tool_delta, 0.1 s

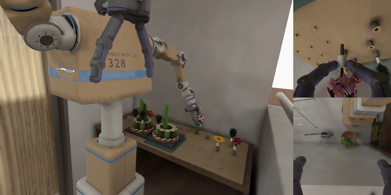R -34 25 310, 0 100 0, 59 0 81, 126, tips 0 -74 146, 0 74 147. L 395 413 1043, 34 81 -48, 82 0 57, 11, tips 0 14 146, 0 -14 146. Base. Camera 560, 1 23 97, 100 -5 0

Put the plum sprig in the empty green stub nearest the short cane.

R500500500500500500500 L514476481511500515489t500492497i500512496 B500500500
